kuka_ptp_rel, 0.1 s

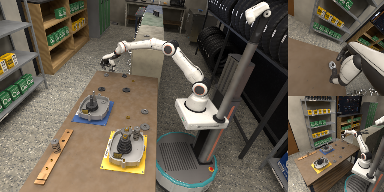R joints 38 47 62 -5 37 -15, 733 -482 60, 3 -1 -100, 82 -58 3, 21, tips 24 37 155, 24 97 156, 9 62 105, -14 57 93, -30 55 84. Torso joints 461. Base. Camera 703 1017 839, -18 -80 -57, -98 15 10

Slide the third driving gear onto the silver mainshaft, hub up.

PTP_REL {A1 0.07, A2 0.05, A3 0.04, A4 -0.13, A5 -0.14, A6 0.31}
GRIP(20.9)
